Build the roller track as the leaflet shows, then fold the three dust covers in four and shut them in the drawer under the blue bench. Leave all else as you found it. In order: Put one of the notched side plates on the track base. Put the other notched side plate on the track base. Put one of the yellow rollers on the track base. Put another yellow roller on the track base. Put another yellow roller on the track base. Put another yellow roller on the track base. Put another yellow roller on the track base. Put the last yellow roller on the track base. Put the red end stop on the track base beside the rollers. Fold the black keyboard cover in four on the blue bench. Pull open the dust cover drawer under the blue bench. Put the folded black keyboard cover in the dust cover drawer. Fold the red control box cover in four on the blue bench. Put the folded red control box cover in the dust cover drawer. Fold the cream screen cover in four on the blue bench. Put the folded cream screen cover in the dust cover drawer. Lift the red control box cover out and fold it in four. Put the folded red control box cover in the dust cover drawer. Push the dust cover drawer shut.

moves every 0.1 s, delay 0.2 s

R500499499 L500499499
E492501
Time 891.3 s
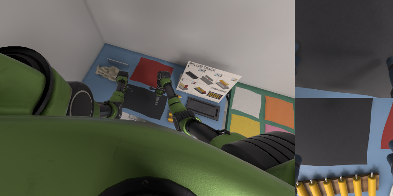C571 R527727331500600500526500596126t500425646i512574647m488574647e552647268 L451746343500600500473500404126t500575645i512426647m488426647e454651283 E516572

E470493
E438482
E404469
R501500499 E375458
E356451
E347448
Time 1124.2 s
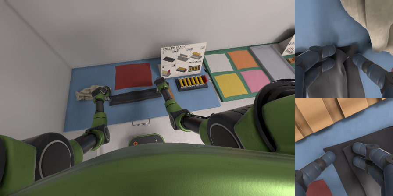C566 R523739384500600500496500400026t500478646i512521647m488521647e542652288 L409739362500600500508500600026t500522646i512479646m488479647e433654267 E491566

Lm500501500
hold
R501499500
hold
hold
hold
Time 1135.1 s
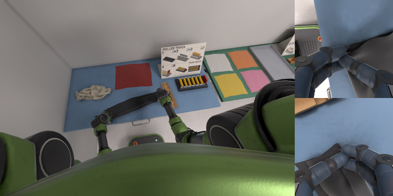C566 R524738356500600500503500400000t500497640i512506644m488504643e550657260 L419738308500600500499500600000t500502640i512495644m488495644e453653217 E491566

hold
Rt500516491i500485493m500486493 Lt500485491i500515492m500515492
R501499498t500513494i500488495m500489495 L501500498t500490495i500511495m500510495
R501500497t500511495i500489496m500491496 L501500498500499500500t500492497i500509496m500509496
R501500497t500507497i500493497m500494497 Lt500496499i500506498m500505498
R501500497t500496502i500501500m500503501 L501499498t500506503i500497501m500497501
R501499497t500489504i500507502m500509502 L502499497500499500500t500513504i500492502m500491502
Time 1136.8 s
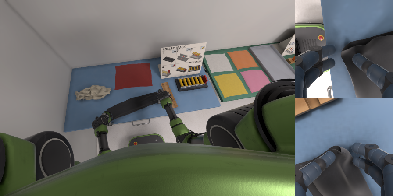C566 R525738354500600500503500400026t500478646i512521647m488521647e550657258 L420738307500600500496500600026t500522645i512479647m488479646e453652215 E491566

R501487497t500497500i500503500m500503500 L502487503t500503500i500497500m500497500
R502484497m500502500 L501483505t500502500
R503481498t500498500i500503500m500502500 L501480508t500502500i500498500m500497500
R505478497500503500500 L501475513500502500500
R508473497500505500500t500498500i500502500m500502500 L500471517500504500500t500502500i500498500m500498500
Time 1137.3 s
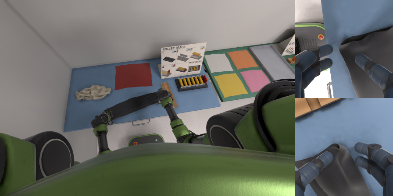C566 R526734353500600500503500400033t500474646i512524647m488524647e551657256 L420734308500600500496500600034t500526645i512475647m488475647e452652214 E491566

R512469495500508500500m500502500 L500468521500506500500
R515465494500510500500t500498500i500502500m500503500 L500466524500507500500t500502500i500498500m500498500
R517463493500511500500 L500465525500507500500
R518463494500511500500 L499465524500507500500
R513473495500509500500 L499474517
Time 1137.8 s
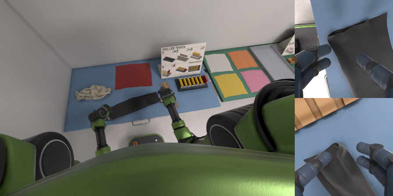C566 R530723352500600500494500400039t500472646i512527647m488527647e552657252 L421722316500600500502500600039t500528645i512473647m488473647e450653217 E491566

R508484496 L500485509500503500500
hold
hold
L500499500
hold
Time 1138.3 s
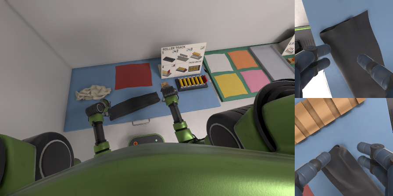C566 R534715350500600500485500401040t500471646i512528647m488528647e552657249 L420715321500600500508500600040t500529645i512472647m488472647e448655222 E491566

R499500500500499500500t500501500i500499500m500499500 L500500500i500501500
R494506505500498500500t500505499i500496499m500496499 L498507500500499500500t500496499i500504499m500503499
R487512511500496500500t500503500i500496500m500496500 L496514501500498500500t500497500i500504500m500504500
R482517515500495500500t500507498i500495499m500495499 L494520502500497500500t500494499i500505499m500505499
R479520517500494500500t500502500i500497500m500497500 L493523503500496500500t500486496i500511497m500511497
R478521518500494500500t500504499i500497499m500497499 L492524503501496500500t500499500i500501500m500501500
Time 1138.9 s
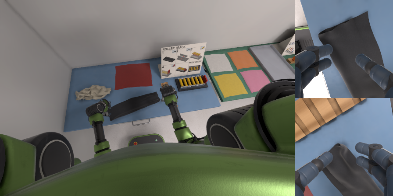C566 R531717352500600500487500401033t500475645i512525647m488525647e552657251 L420717322500600500507500600034t500526645i512476646m488475646e448655223 E491566

R478521518500494500500t500509497i500493498m500493498 L492525502500495500500t500493498i500506499m500506499
R479520518501494500500t500501500i500499500m500499500 L493524501500495500500t500502503i500499502m500499502
R479520517501494501500t500506498i500494499m500495499 L493524502500496500500t500498500i500501500m500501500
R479521517501494501500t500498502i500500501m500500501 L494522502501496500500t500490497i500509498m500508498
R480520516500494501500t500502500i500498500m500498500 L495520501t500498500i500501500m500501500
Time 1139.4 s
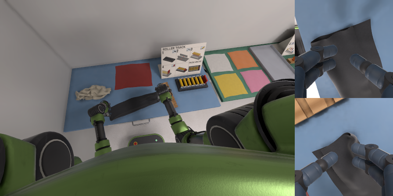C566 R523725359501600500495500400021t500481644i512519645m488520645e550657260 L417727323500600499500501600020t500519645i512482646m488481646e447655226 E491566

R484519513500495500500t500510497i500492498m500492498 L497516500t500493498i500506499m500506499
R489517509t500500501i500499500m500500501 L498513500t500506503i500496502m500497502
R494516505t500505499i500495499m500495499 L499511499
R497514501t500493503i500504502m500503502 L500509499
R499509500 L500506499
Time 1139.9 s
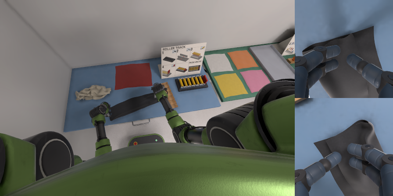C566 R517733365500600499502499400012t500486643i512514645m488515645e546657268 L415734323500600500498500600013t500515644i512485646m488484646e447656228 E491566

R500505499
hold
Rm500501500
hold
L501500499
